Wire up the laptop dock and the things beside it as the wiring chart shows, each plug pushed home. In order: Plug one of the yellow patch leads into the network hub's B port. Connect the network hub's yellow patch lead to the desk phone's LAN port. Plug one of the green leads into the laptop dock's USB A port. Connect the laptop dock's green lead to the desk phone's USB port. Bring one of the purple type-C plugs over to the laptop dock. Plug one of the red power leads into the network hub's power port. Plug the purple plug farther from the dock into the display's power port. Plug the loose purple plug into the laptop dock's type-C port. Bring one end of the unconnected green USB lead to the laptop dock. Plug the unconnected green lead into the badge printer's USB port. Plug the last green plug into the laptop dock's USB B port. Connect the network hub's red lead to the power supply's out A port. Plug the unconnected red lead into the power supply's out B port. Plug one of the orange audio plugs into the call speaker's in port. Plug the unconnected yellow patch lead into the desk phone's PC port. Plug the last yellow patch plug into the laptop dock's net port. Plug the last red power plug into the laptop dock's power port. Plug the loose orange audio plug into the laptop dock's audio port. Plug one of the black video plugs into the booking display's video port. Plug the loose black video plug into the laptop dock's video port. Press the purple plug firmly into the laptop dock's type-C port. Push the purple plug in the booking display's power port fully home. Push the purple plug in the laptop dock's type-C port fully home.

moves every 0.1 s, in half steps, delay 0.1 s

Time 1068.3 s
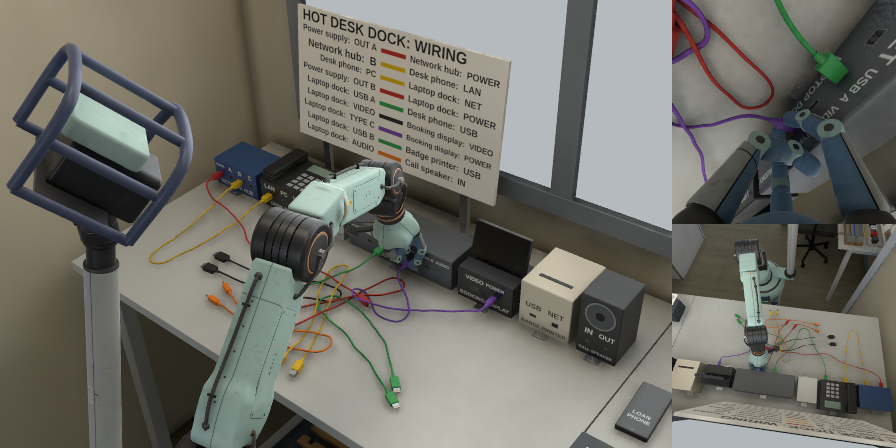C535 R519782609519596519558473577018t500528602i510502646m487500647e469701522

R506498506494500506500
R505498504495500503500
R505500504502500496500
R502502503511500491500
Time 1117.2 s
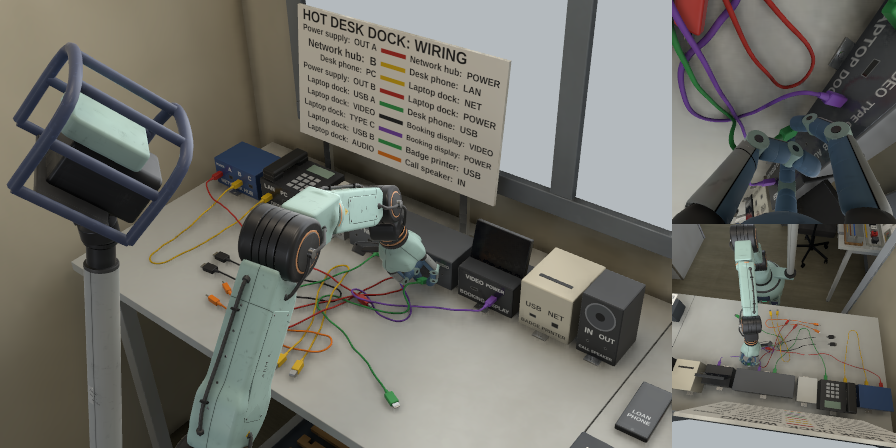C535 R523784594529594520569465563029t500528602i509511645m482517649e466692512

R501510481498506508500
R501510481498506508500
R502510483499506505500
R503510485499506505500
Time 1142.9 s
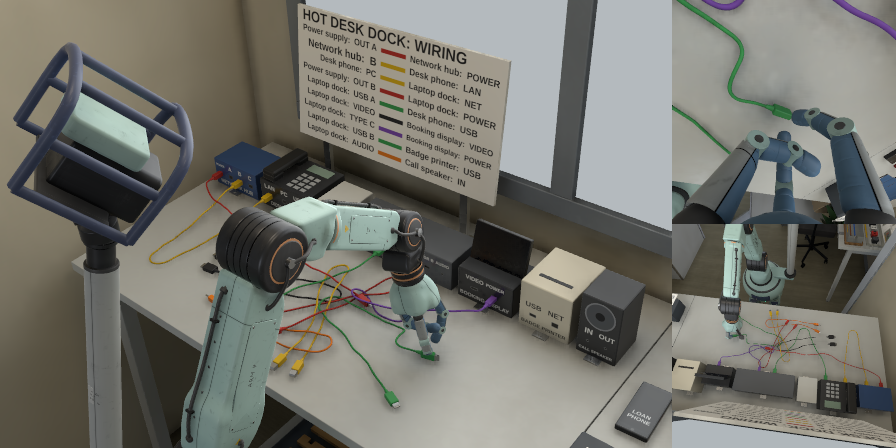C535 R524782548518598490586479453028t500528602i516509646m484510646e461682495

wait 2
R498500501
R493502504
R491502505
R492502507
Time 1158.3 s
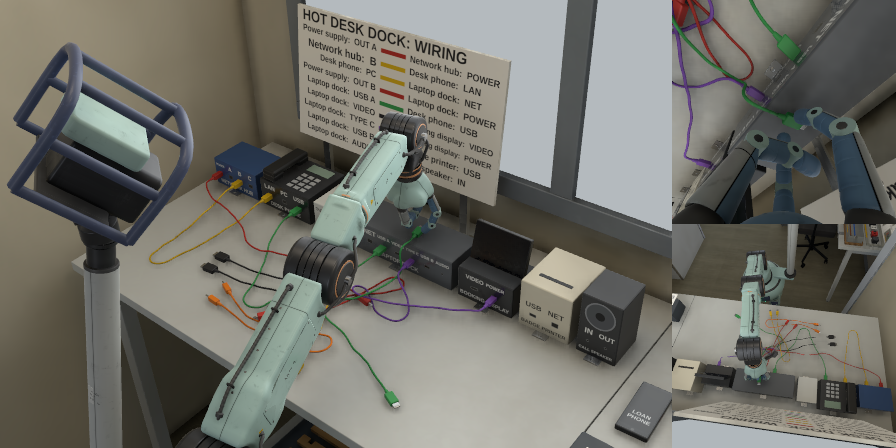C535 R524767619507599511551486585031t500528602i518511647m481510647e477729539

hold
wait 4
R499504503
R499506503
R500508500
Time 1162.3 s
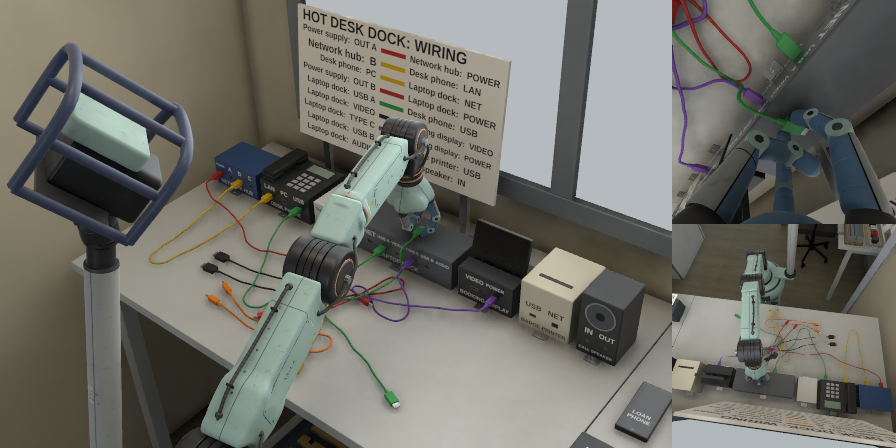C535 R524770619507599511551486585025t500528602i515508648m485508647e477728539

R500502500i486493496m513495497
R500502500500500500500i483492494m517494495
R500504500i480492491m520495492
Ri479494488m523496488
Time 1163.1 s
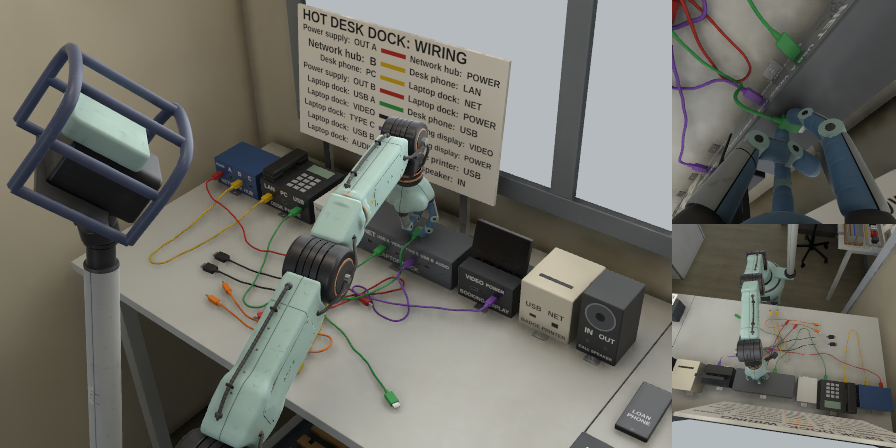C535 R524770619507599512551486585022t500528602i514504648m487506648e477727539

hold
hold
hold
R500494500505504497500
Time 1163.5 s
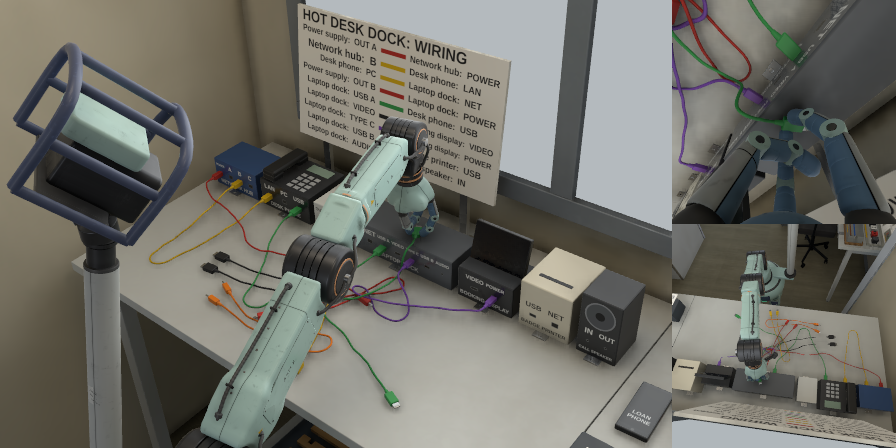C535 R524770619507599512551486585024t500528602i514505648m487511649e477727539

R498488497510506494500
R495482491512508493500
R495480487512508493500
R491482480510508494500
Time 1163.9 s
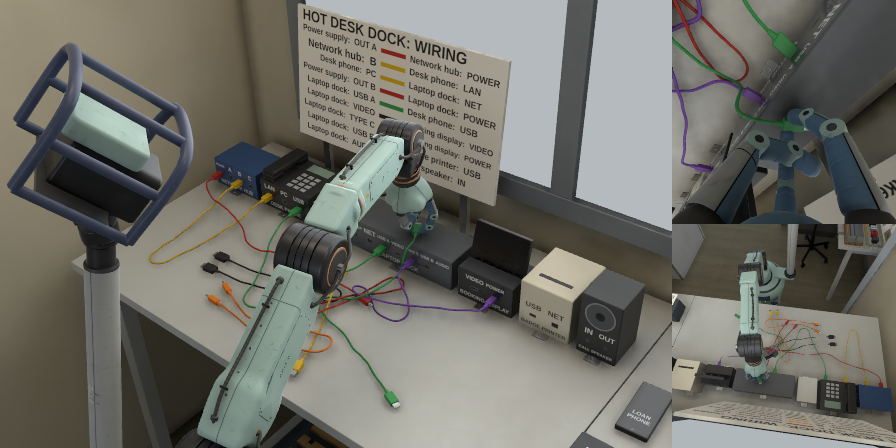C535 R524768619511598517554479581024t500528602i514505648m487512649e475716533

R487486473507508496500
R484490465502506499500
R486494460498506501500
R487498454497506502500
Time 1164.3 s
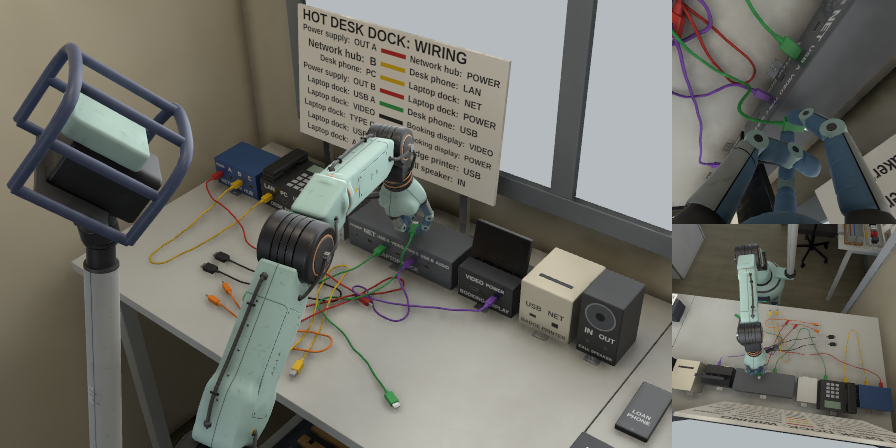C535 R521765613516596521558474577024t500528602i514505648m487512649e470703523

R487500450495506503500
R491500449495506503500
R493504448495506503500
R495508452498506504500
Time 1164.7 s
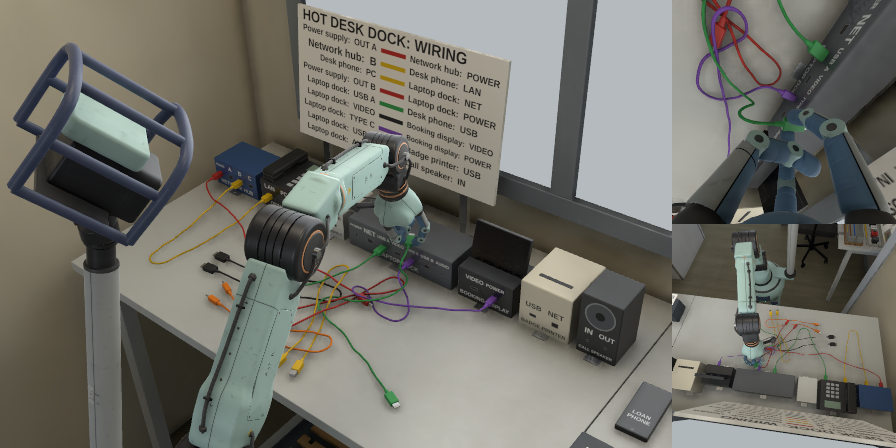C535 R518765602515597518562476575024t500528602i514505648m488513649e467695515

R498514457498506504500
R498522464497506502500
R497530474498506501500
R496538481498506501500
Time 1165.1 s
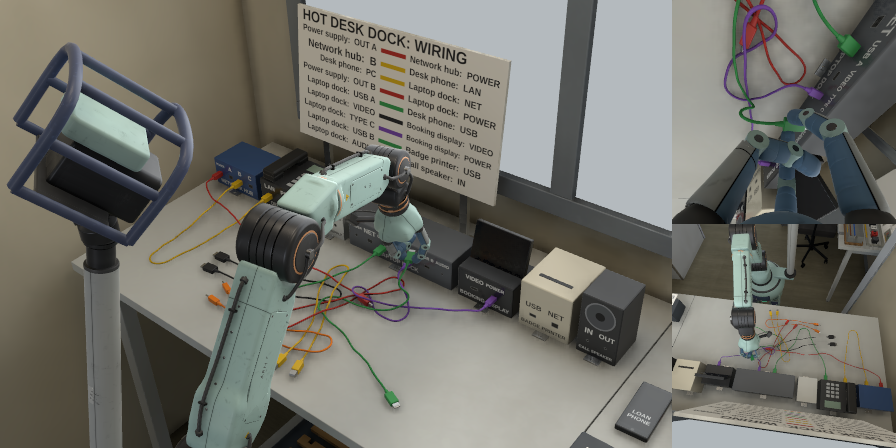C535 R518768593514598516566479572024t500528602i514505648m488513649e465690509

R497542488497506502500
R502538499
R508534509498502501500
R513526518
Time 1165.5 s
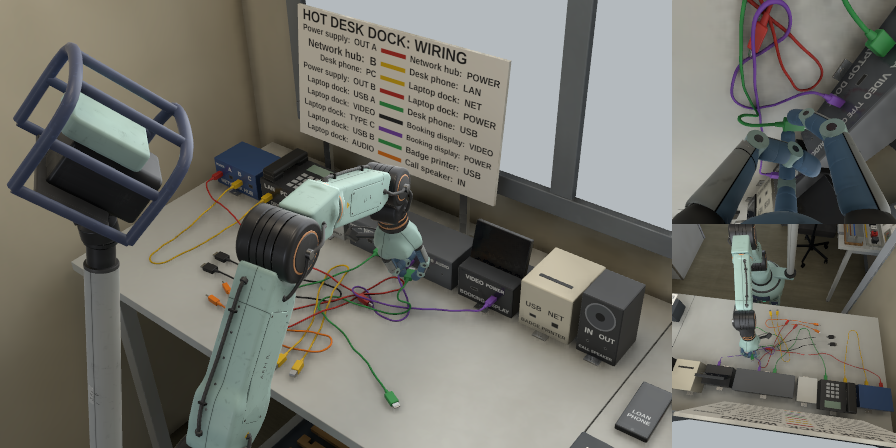C535 R517776590514598514569481570024t500528602i514505648m488513649e466691510

R516518523
R516514523
R514510520
R510504513
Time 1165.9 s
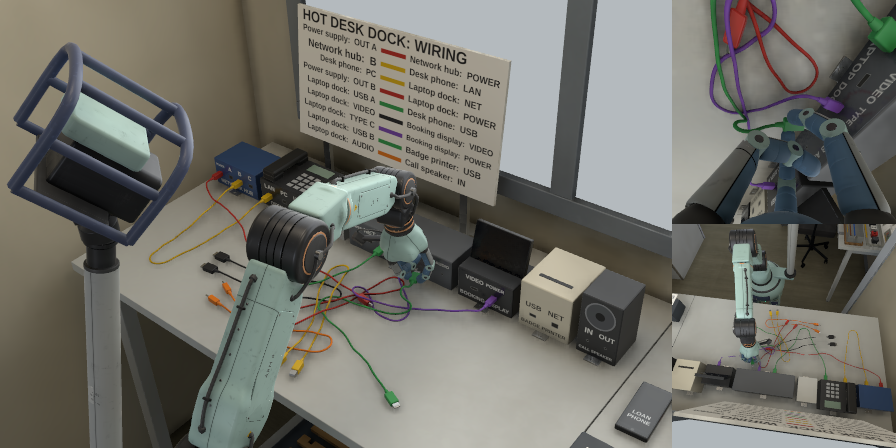C535 R520781594513598513569481570024t500528602i514505648m488513649e469695515

hold
hold
hold
hold
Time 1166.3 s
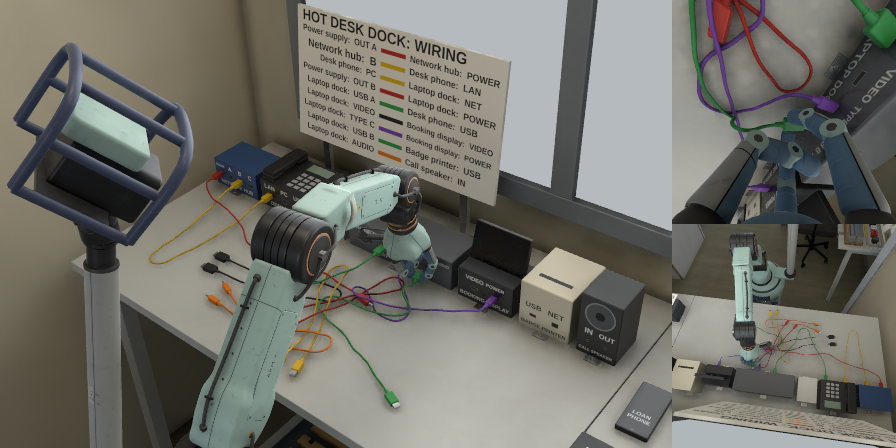C535 R522782596513598513569481570024t500528602i514505648m488513649e470697516

hold
hold
R501500502500506500500
R502500503500512500500
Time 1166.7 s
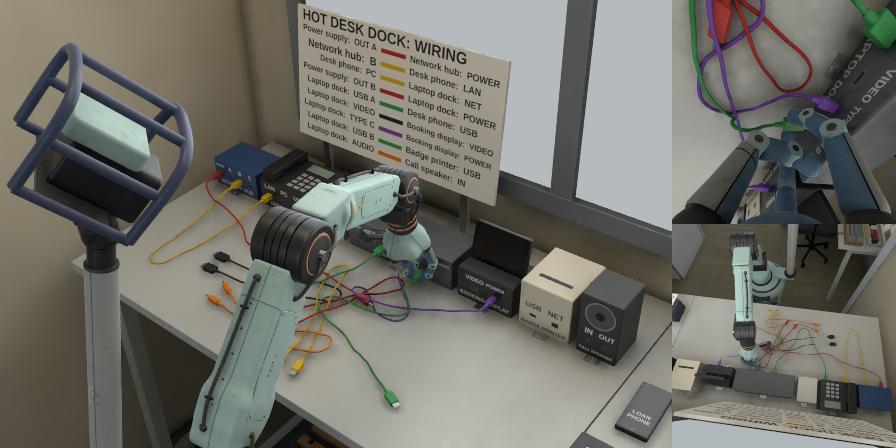C535 R522782596513598513570481569024t500528602i514505648m488513649e470697516

R504500502498514501500
R504500502498514501500
R502502503500514500500
R502502503500512500500
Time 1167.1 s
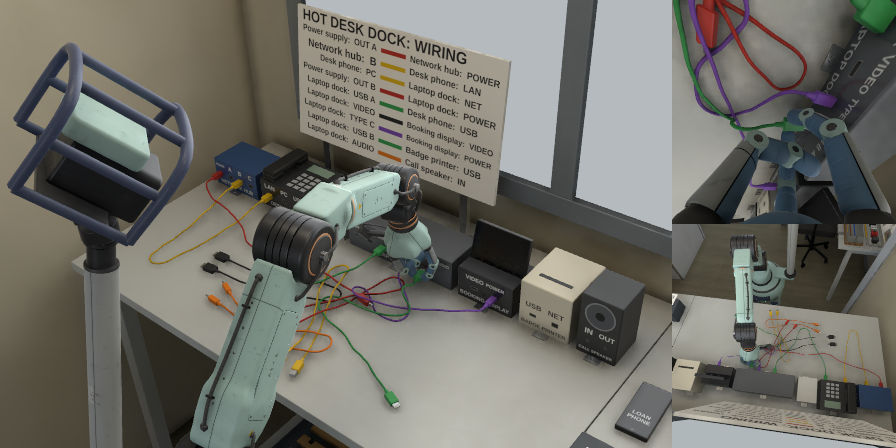C535 R522781597514598511577482562024t500528602i514505648m488513649e470698518

R502500503499512503500
R502500503499514503500
R502500503500514500500
R502502503500514500500
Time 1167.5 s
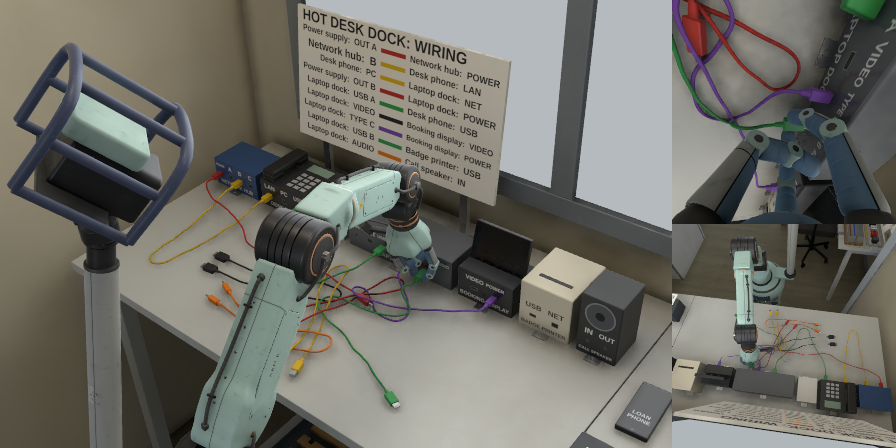C535 R523782597514599509583483553024t500528602i514505648m488513649e471699519

hold
hold
hold
hold
hold
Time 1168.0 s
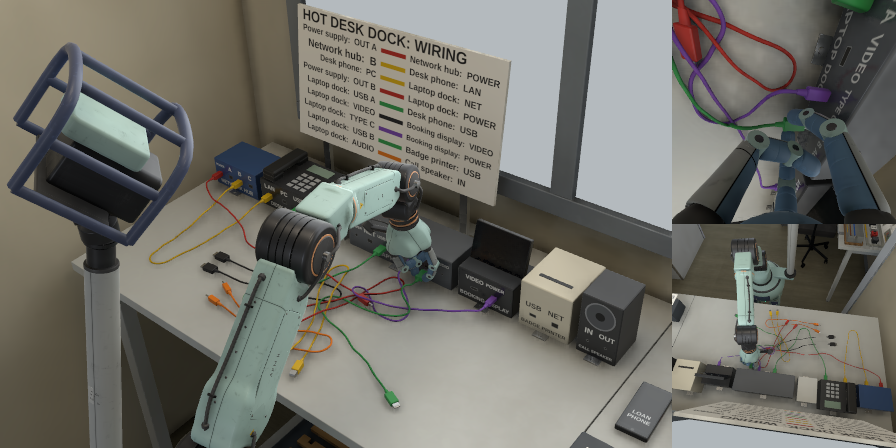C535 R523782598515599509585483549024t500528602i514505648m488513649e471700520

R501498502
R502498503
R502500503
hold
R501500502
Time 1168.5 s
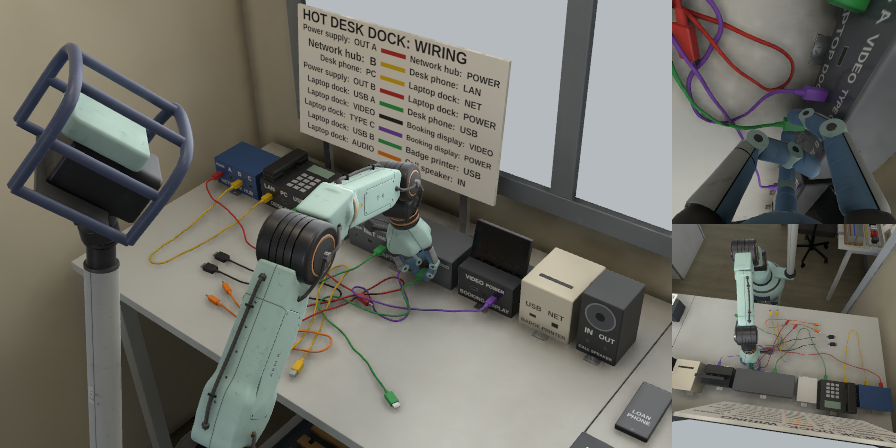C535 R523782598515599509585483550024t500528602i514505648m488513649e471700520

R502500503
hold
hold
R502500503
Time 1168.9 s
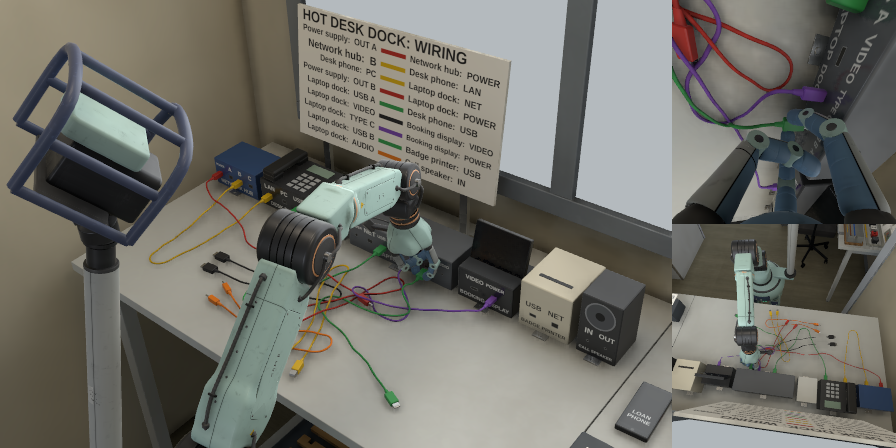C535 R523782599515599509585483550024t500528602i514505648m488513649e471701520

hold
hold
hold
hold
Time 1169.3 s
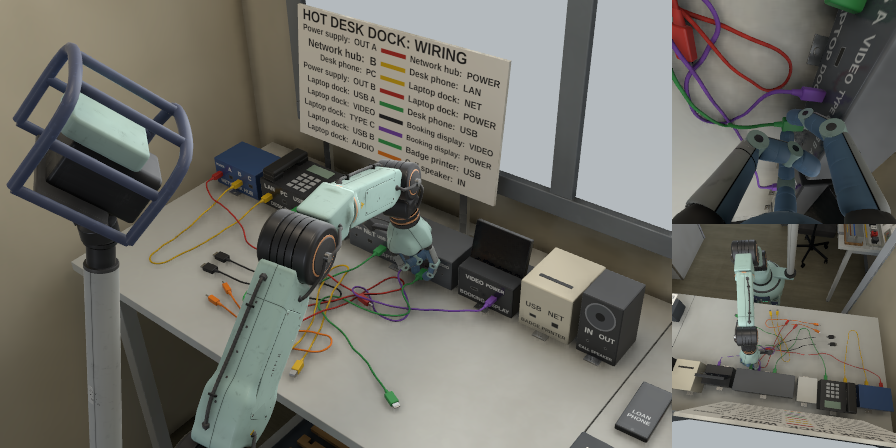C535 R524782599515599508585483550024t500528602i513504647m487512649e471701521

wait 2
R503500501500496500500
R503500501500492500500
R504500500502492499500
R504502500502492499500
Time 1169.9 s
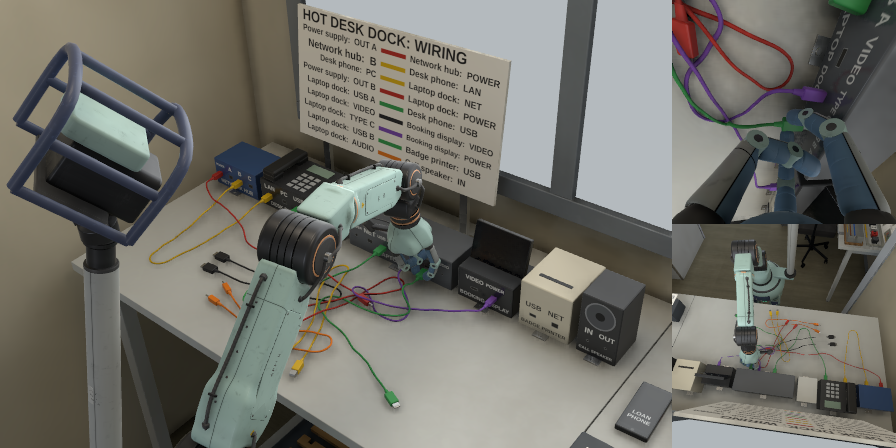C535 R524782599514599509583483553024t500528602i513504647m487512649e472701521

R501502502
R500500504500502500500
R499500505502504499500
R498502504502504499500
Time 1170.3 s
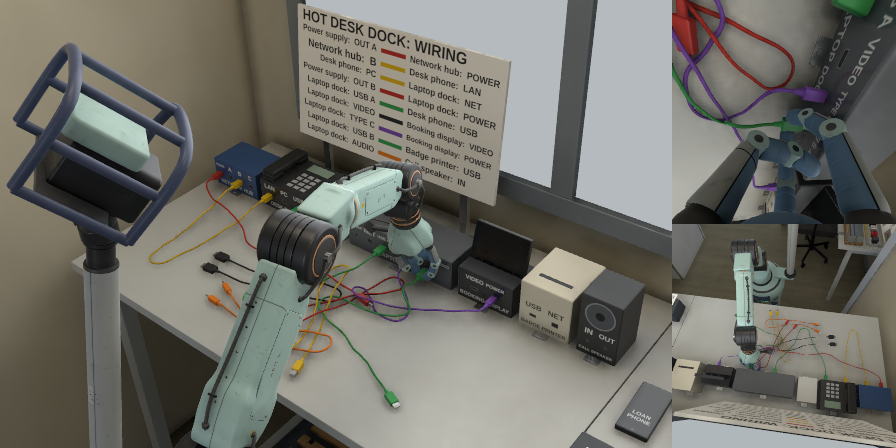C535 R524782599514599510583483554023t500528602i513504647m487511648e472701520

R498500504502504499500
hold
R501500502502496499500
R503502501501492497500
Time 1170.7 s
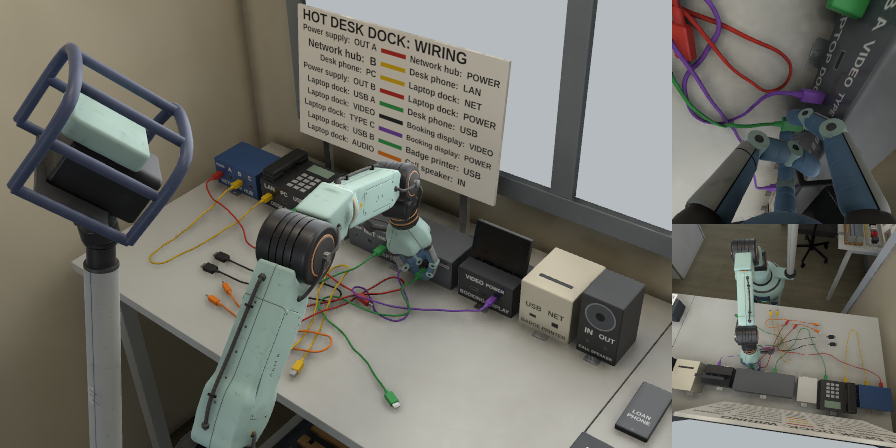C535 R523782599515598510583482552023t500528602i513504647m487511648e471700520

R502502499500490500500
R503500501500488500500
R504500500502488499500
R502502499502490499500
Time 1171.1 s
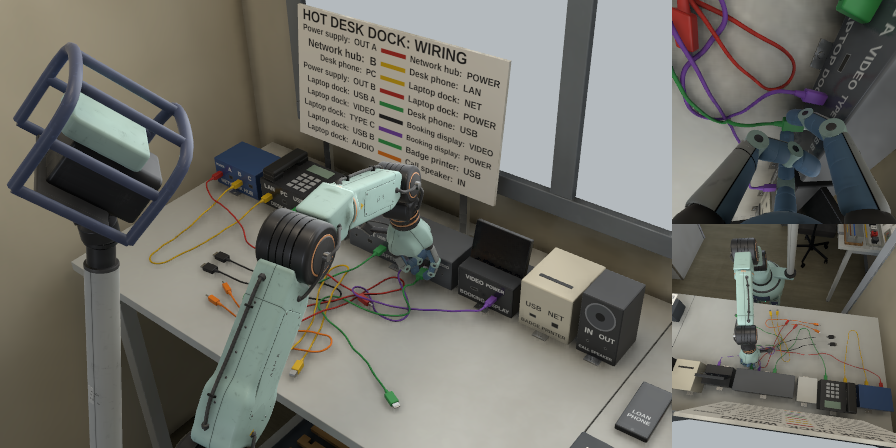C535 R524782599515598512579481558024t500528602i513504647m487512648e471700519

R500502500
R499502503500502500500
R498500504500506500500
R498500504500506500500
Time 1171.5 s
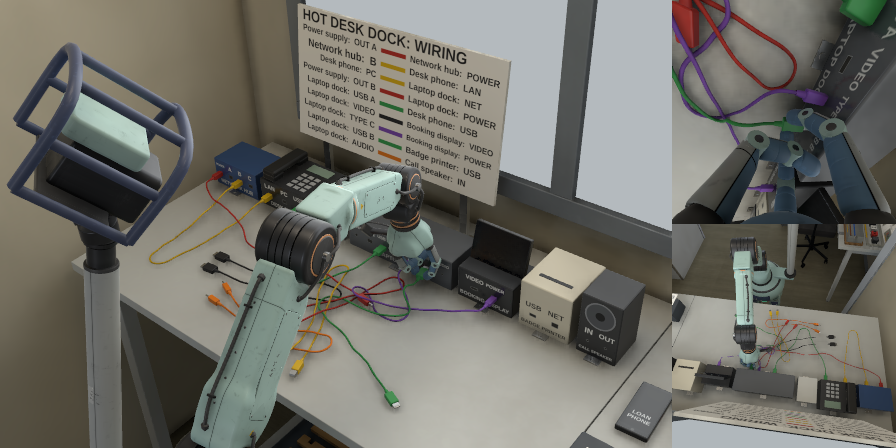C535 R524782599515598513578480560023t500528602i513504647m487512648e471699519

R498502504500506500500
R497502502500506500500
R498502501500502500500
R502502499500496500500
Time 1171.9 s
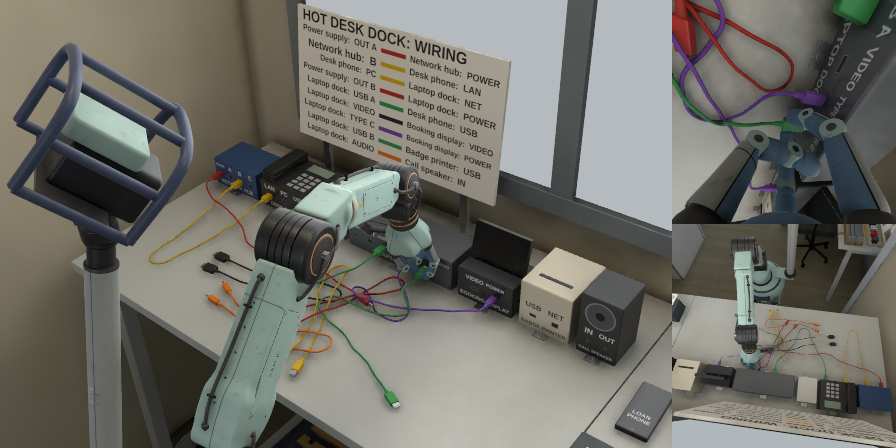C535 R523782599516598512580480556024t500528602i513504647m487512649e471700519

R503500498500492500500
R502500499500494500500
hold
hold
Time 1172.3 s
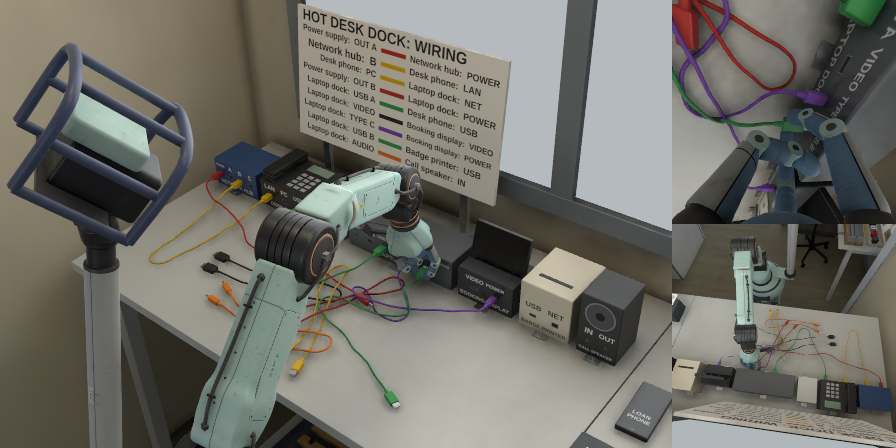C535 R524782599515598513578480559024t500528602i513504647m487512649e471699519

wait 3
R501500502500498500500
R501500502502496499500
R503500501502494499500
hold
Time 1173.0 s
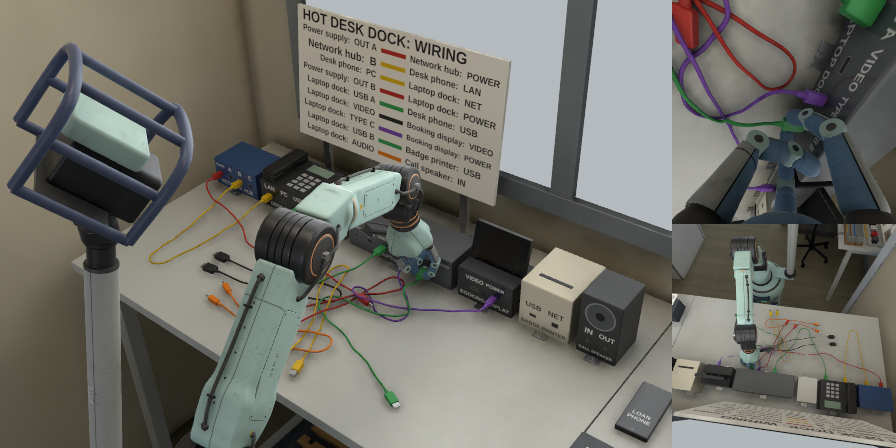C535 R524782599516598513577480560024t500528602i513504647m487512649e471699519

R501500502500500500500
R498500504502504499500
R498500504502508499500
R498500504500508500500
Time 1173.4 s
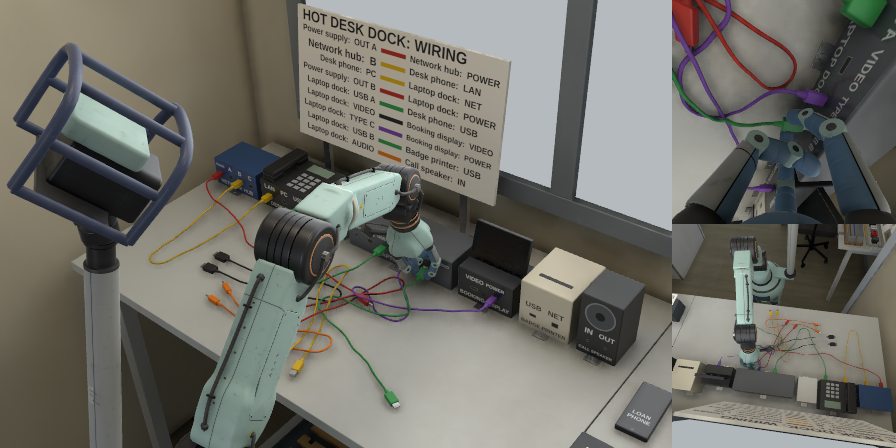C535 R524782599516598514577479560024t500528602i513504647m487512649e471699518

R499500505500508500500
R499500505502506499500
R499500503502500499500
R501500502502496499500
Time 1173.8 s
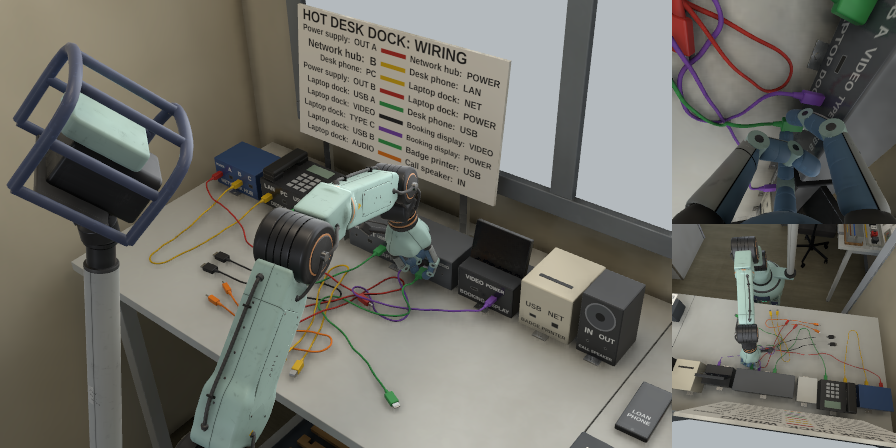C535 R523782600517598513580478556023t500528602i513504647m487511649e470699519

R502500503502492499500
R503500501500492500500
R503500501500492500500
R504500502502492499500
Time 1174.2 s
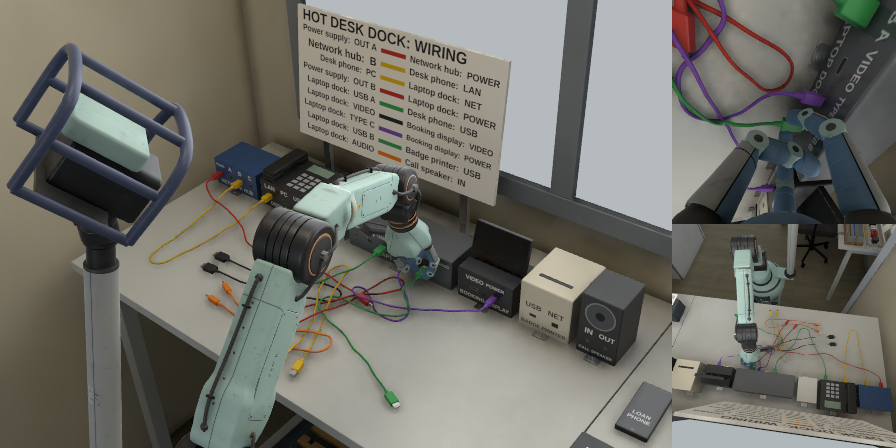C535 R524782599517597515578478559023t500528602i513504647m486511649e470699518

R502500503502498499500
R499500505502504499500
R497500506502508499500
R499500505500508500500
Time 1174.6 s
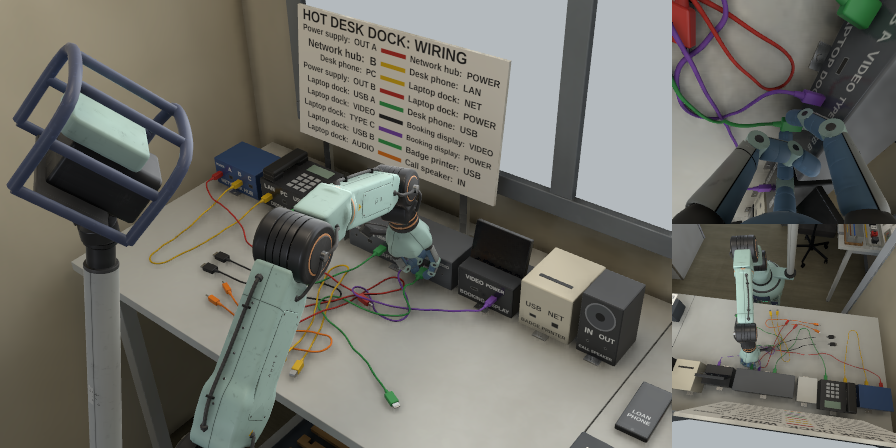C535 R524782600517597516577477560023t500528602i513504647m486510649e470698518

R499500505500506500500
R499500505500506500500
R499500503500502500500
R501500502500496500500
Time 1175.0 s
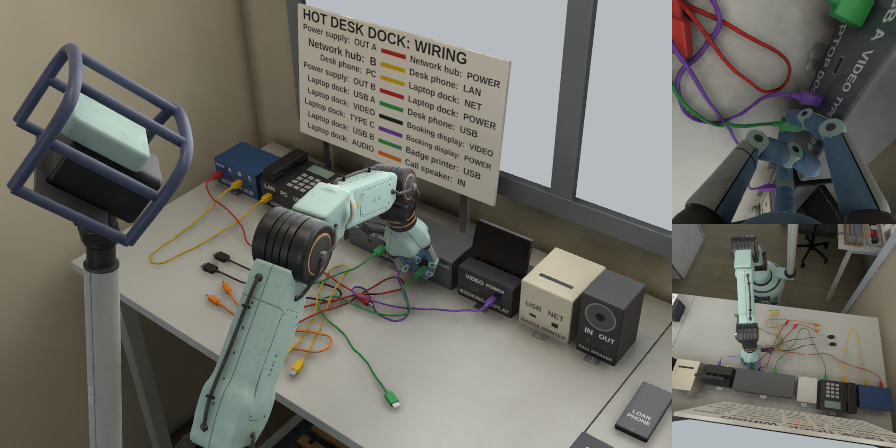C535 R523781600518597514580477556023t500528602i512504647m486510649e470698518

R503500501502492499500
R503500501502492499500
R502500503500496500500
R500500504500500500500
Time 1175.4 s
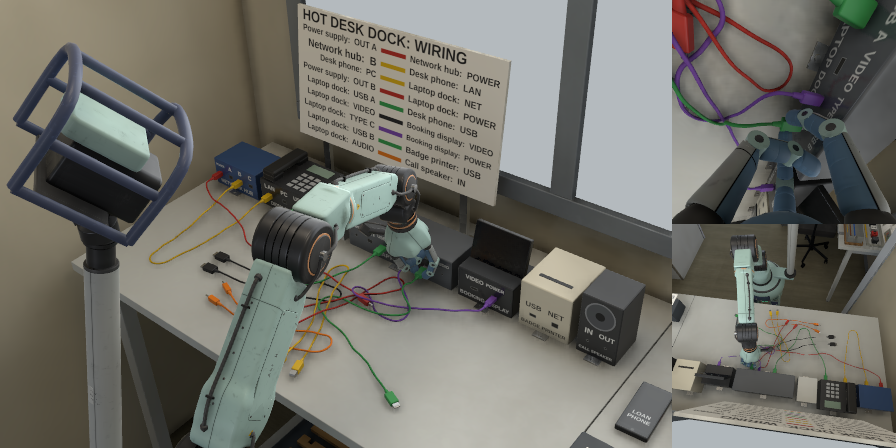C535 R523782600518597516577477559023t500528602i512504647m486510649e470698518

hold
hold
R501502502500500500500
hold
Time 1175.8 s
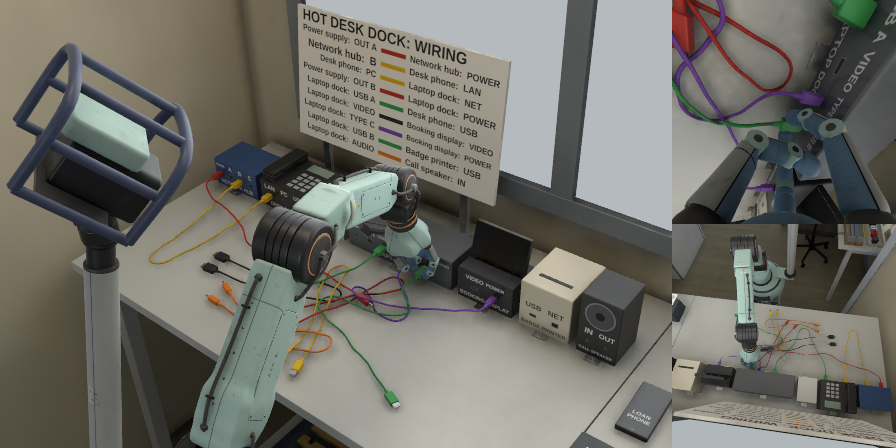C535 R523781600518597515578477559023t500528602i512504647m486510649e470698518

hold
hold
R499500503500504500500
R497500499500508500500
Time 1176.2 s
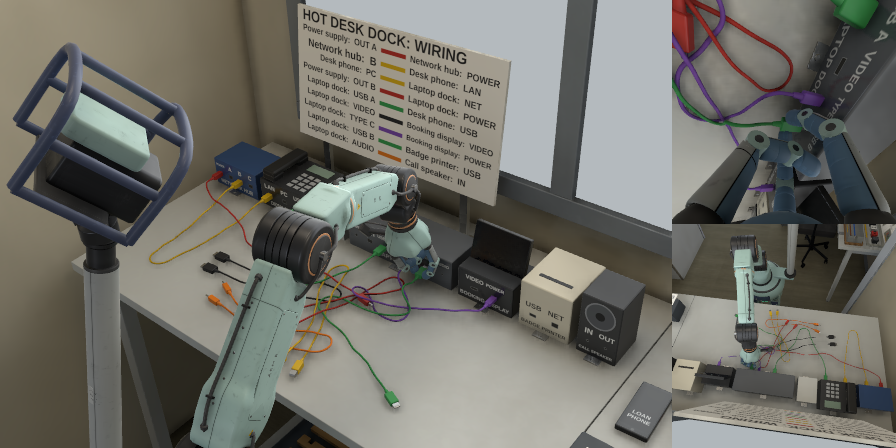C535 R523782600517597515578477558023t500528602i512504647m486510649e470698518

R497500499500508500500
R498502497500508500500
R499504498500506500500
hold
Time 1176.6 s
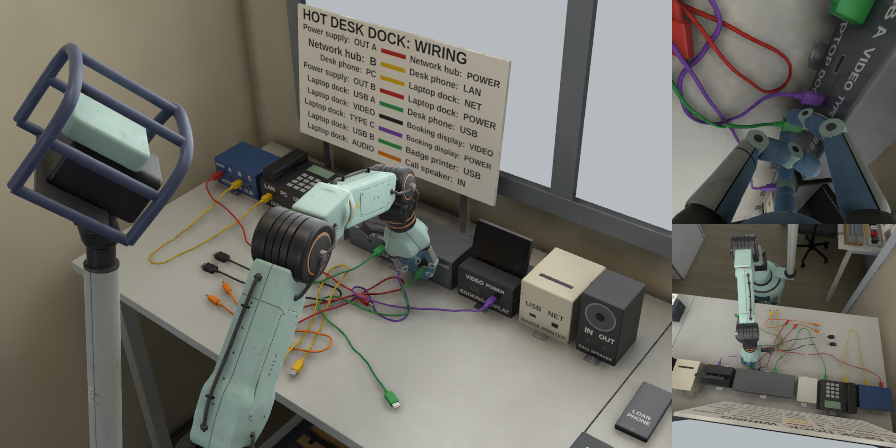C535 R523782599518597514581477554024t500528602i513504647m487512649e470698518

hold
hold
hold
hold
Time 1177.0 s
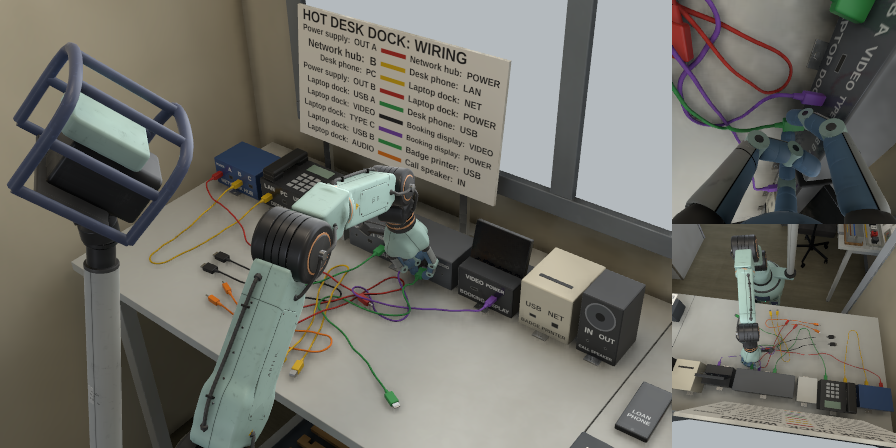C535 R523782599518597514582477553024t500528602i513504647m487514649e470698518

hold
hold
hold
R499500498500502500500
R498500497
